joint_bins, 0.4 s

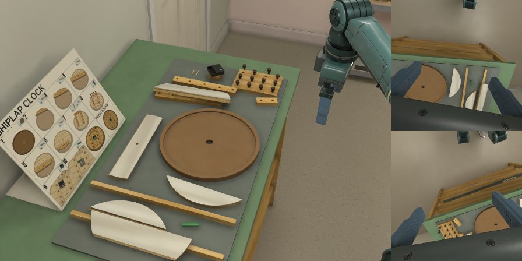R joints 162 45 -121 95 -41 111 -135, 330 -250 478, 0 0 -100, 0 100 0, 110. L joints 141 18 -116 74 -42 98 -132, 449 95 428, 0 0 -100, 0 100 0, 110. Torso joints 411. Base. Camera 345 902 1054, 35 -65 -68, -89 -46 -1

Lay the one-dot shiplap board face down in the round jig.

129 129 128 129 129 128 129 255 129 129 128 130 128 128 129 255 128 196 131 136
